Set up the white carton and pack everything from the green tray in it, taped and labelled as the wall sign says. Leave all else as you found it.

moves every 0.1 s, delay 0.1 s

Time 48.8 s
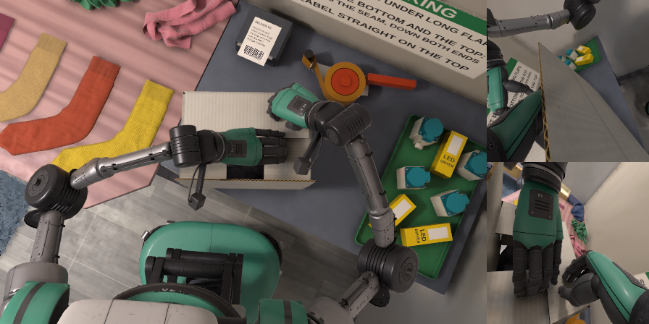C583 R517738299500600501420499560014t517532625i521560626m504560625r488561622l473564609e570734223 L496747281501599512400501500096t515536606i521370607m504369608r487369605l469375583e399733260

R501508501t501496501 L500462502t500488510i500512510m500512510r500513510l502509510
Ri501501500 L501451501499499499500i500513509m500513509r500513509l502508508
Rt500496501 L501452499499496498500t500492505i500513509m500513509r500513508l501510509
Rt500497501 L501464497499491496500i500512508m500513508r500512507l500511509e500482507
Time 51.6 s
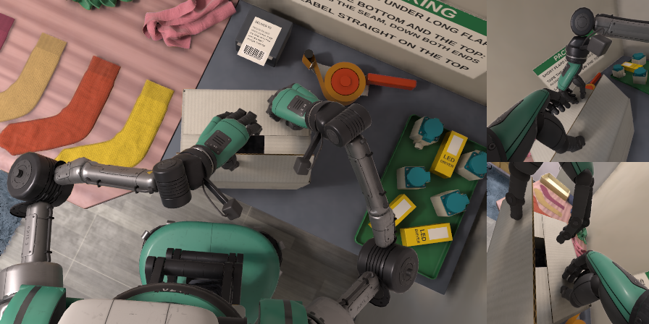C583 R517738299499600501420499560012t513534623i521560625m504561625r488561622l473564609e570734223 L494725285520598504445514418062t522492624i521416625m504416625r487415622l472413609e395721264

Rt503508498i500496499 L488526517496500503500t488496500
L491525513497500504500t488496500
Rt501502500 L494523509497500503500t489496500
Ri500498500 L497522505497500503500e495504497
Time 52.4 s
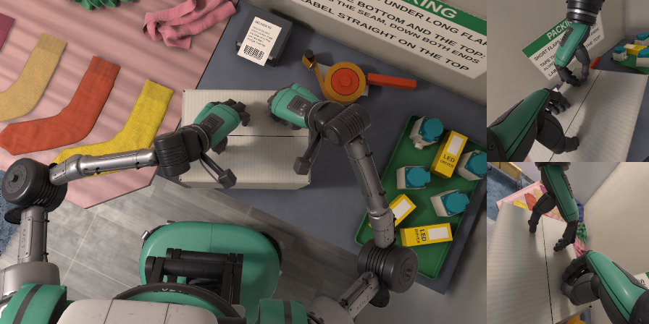C583 R517738299499600501420499560007t515537623i521559625m504560625r488561622l473564609e570734223 L489739291513599493444502417059t511489624i521416625m504416625r487415622l472413609e391724262

Rt500493502i500504502 Lt499499500
Ri500504501 L500507502500500500500t499500500
R502505501t500493501i500505501 Lt500501500
R502501501t500493501e500494498 Lt501500500e496499496
R501495502i500505501e500488497 L500508501t501500500e495496493
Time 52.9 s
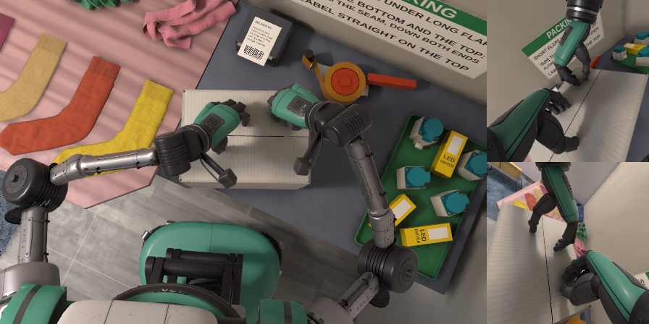C583 R517738298499600500420499560012t515534624i521560625m504561625r488561622l473564609e570733223 L489740291513599493444502417059t511490624i521416625m504416625r487415622l472413609e391724262

R500488502e500483497 Lt502500500m500499501e495493491
R500484501t500502500i500499499e499481497 L500507500t503500500e495492491
R500482501t500504499i500497499e499479497 Le495491490
R500482501e499479497 Lt504500501m500498501e495490490
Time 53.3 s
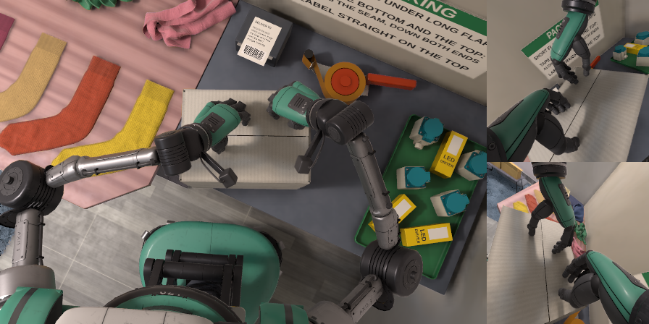C583 R517732299500600500420500560017t515530625i521563626m504561625r488561622l473564609e569725222 L489740292513599494444502417059t512491624i521416625m504417625r487415622l472413609e390719259

R500482501t500502500e499480498 Le496490490
R501483501e499481498 Lt505500501e497490491
R501486501e499483498 L501507500m499497501e497492492
R501489501e499487498 L501506500t505500501m499496501e498494493
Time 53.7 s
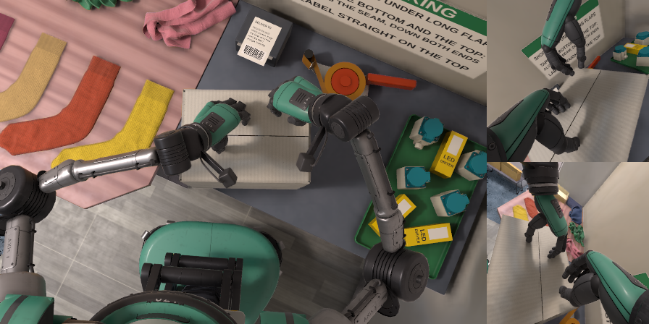C583 R517724299500600500420500560014t515532624i521561625m504561625r488561622l473564609e569716221 L489740292513599494444502417060t513491624i521416625m505417625r487415622l472413609e389713256

R500493502e499491499 Lt506499500e498497495
R500496502
Lt505499500m499496501
hold
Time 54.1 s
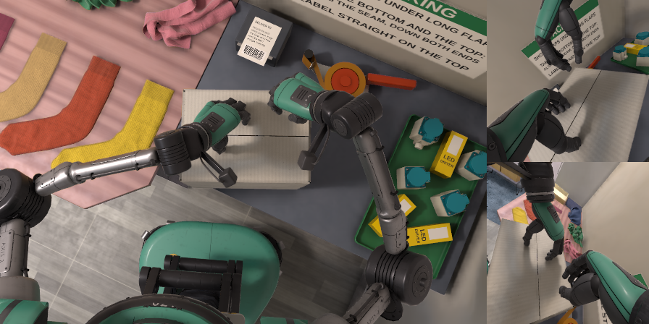C583 R517722299500600500420500560013t515533625i521561625m504561625r488561622l473564609e569714221 L489740292513599494444502417060t515491624i521416625m504417625r487415622l472413609e389712255

R501500501 Lm500495501
Lm500495501
Rt500499500r500501500l500501500
R510503508500505502500t500494500i500506500m500506500r500507500l500506500 Lt501499500
R525509521499512505500t500488500i500512500m500512500r500509500l500510500 Lm500495501
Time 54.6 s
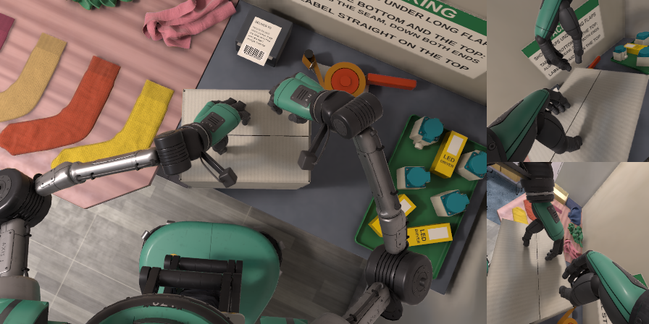C583 R517722299499600500420500560014t515532625i521561625m504561625r488562622l473564609e569714221 L489740292513599494444502417060t517491624i521416625m504416625r487415622l472413609e389712255

R535517529499517506500t500484500i500516500m500513500r500514500l500515500
R535523531499518507500t500482500i500518500m500514501r500517500l500515500 Lt500499501m500495501
R533528529499518507500t500482500i500518500m500516501r500514501l500515500
R531531527499518507500t500482500i500518500m500518501r500519500l500514498 Lt500499501
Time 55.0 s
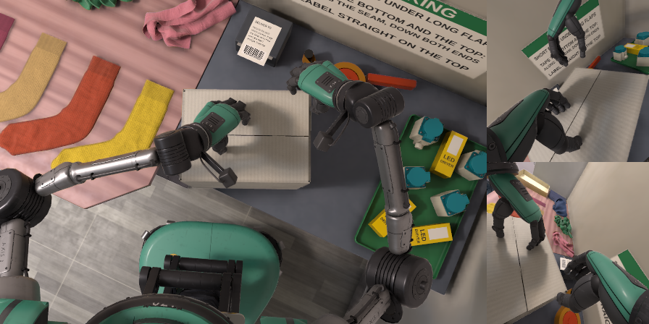C583 R530729311490599499437494578050t515514625i521581625m504577626r488579622l473582610e569716219 L489740292513599494444502417060t517491625i521416625m504415625r487415622l472413609e389712255

R529536526499518506500t500482500i500517500m500519500r500516499l500513496 Lt499499500
R527540525499518506500t500484499i500516499m500520499r500521499l500514494
R527542523499518507500t500488498
R527543522500519507500i500505499
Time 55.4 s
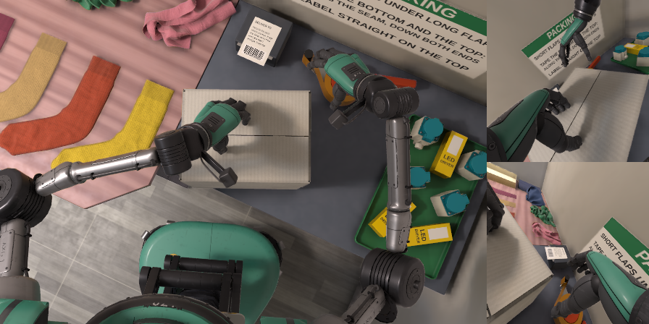C583 R542744321480598501460491591096t515492624i521603625m504602626r488603622l473597606e566720219 L489740292513599494444502417061t516491625i521416625m504414625r487415622l472413609e389712255

R528544521500519506500l499505497 Lt499499500m500497501
R528545519499518506500 Lt498499500
R529544518499518507500
R530542517499519506500 Lm500498500
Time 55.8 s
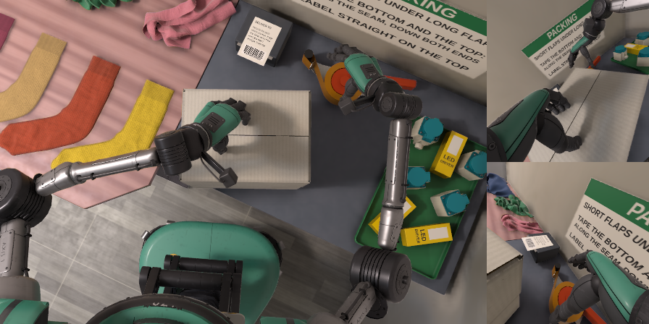C583 R554763330470595506487490599096t515487623i521606624m504606625r488607622l473602604e561724222 L489740292513599494444502417061t516491625i521416625m504414626r487415622l472413609e389712255

R523531512499514504500
R511514506
R503503502501502500500 Lt498499499
R500500501 Lm501499501
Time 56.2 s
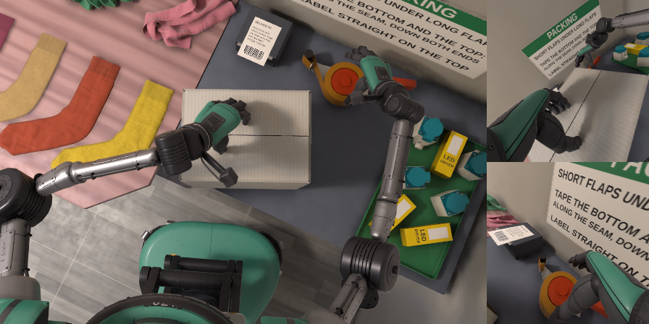C583 R561773334466594510503491600096t515487623i521606624m504606625r488607622l473602604e558724224 L489740292513599494445502417061t516491625i521416625m504415625r487415622l472413609e389712255

hold
Lt497499500
hold
hold
R499501501
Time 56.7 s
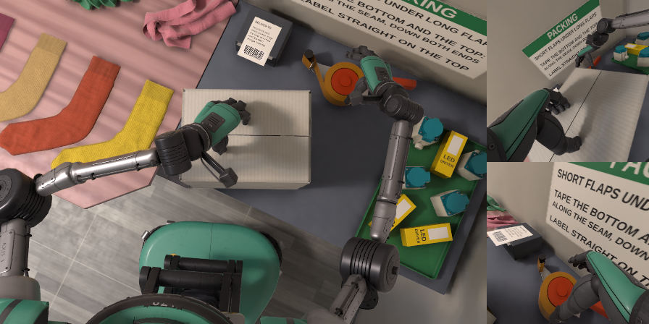C583 R561773334466594511504490599096t515487623i521606624m504606625r488607622l473602604e558724224 L489740292513599494445502417061t516491624i521416625m504415625r487415622l472413609e389712255

Lm501500501
Lt496498501
Lm500500501
hold
R500501501
Rt500497499i500505498m500502499 Lm500501500
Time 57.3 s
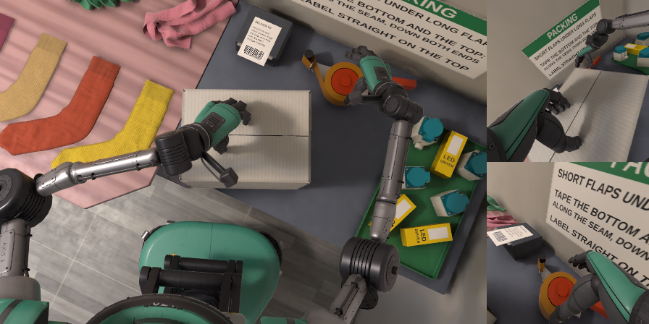C583 R561773334466594511504490599096t515487623i521606624m504606625r488607622l473602604e558724224 L489739292513599494445502417061t515491625i521416625m504415626r487415622l472413609e389712255

Rt500489495i500510495m500509495r500505497l499505497
Rt500482490i500520487m500515491r500513492l499510493
Rt500480485i500520485m500516488r500516489l498518486 Lt497498499
Rm500515488r500517487l497519483
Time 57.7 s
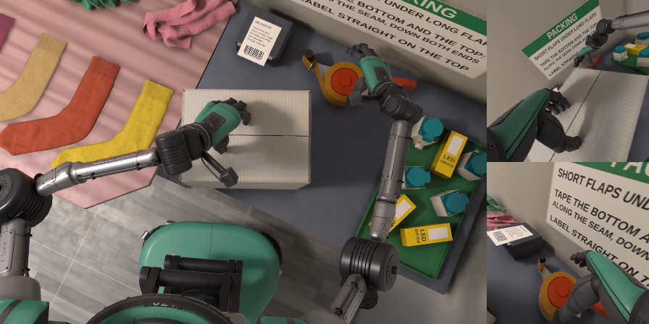C583 R561773334466594511504490599096t515470614i521623614m503620617r487618615l472610598e558724224 L489740292513599494445502417061t515491625i521416625m504415625r487415622l472413609e389712255

Rt501493492i500507492
Rt499498497m501506495r500508494l499506493
Rt500499499i500501499l499504495 Lm500502500
R500501501t500503503i500497503m500497503r500497503l502496504
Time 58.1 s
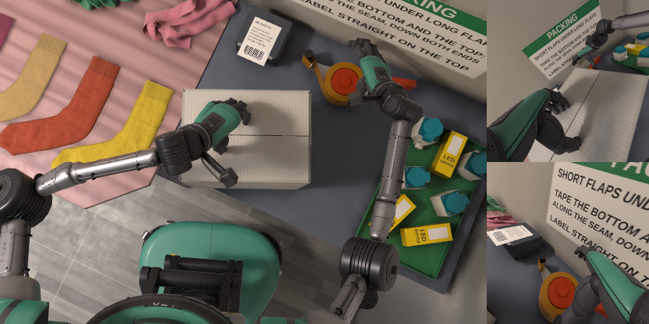C583 R561773334466594511504490599096t515464606i521630607m504630608r487631605l470622587e558724224 L489740292513599494445502417061t515491624i521416625m504415625r487415622l472413609e389712255

R500506501t500509507i500491508m500491508r500489508l502495506
R500511501t500512510i500488510m500489510r500487510
R500513501t500510508i500489508m500490508r500495504l500495505
R500513501t500507505i500494504m500495504r500496503
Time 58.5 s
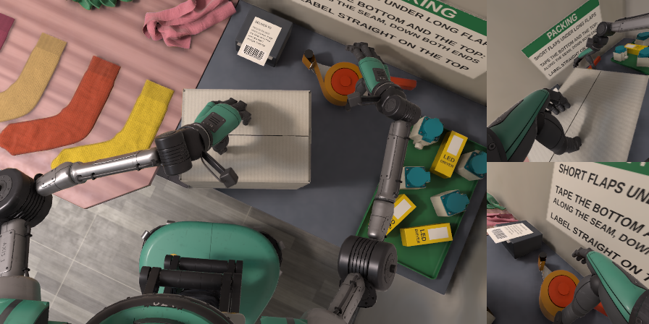C583 R561777334466594511504490599096t515475616i521618616m504619618r487619614l472616593e556724225 L489740292513599494445502417061t515491624i521416625m504415625r487415622l472413609e389712255

R500513500t500501502i500498501m500499500r500497502 Lm501503500
R500513501t500503501i500494503m500497501
R501513501t500497498i500499501m500498501 Lt496497500
R501514501t500500499 Lm500502501
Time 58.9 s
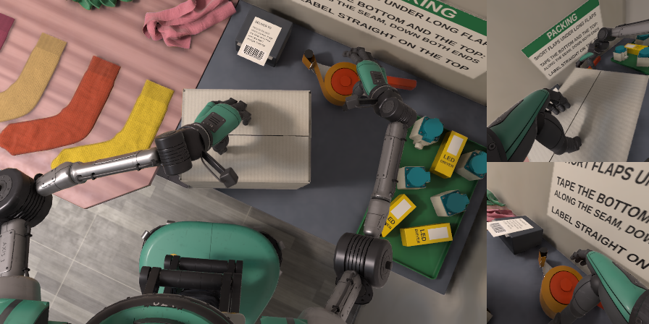C583 R561782335466594511504490599096t515478618i521613619m504616619r488616616l472613596e554725227 L489740292513599494445502417061t515491624i521416625m505416625r487415622l472413609e389712255

R500516501t500505502i500498501m500498501
R499517501t500515505i500493503m500496501
R500517500t501500500i500501500m500501500
R500516500t500496498i500504498
